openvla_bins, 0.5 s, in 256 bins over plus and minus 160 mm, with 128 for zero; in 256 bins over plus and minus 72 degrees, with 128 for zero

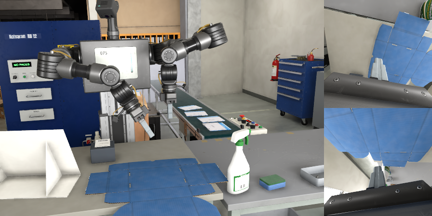R -45 106 1151, 56 83 2, -13 7 99, 0. L 38 38 1363, 3 97 23, 15 23 -96, 0. Base. Camera 626, -3 -97 -23

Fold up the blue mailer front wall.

129 162 136 128 128 128 0 130 162 136 128 128 128 0 128 128 128
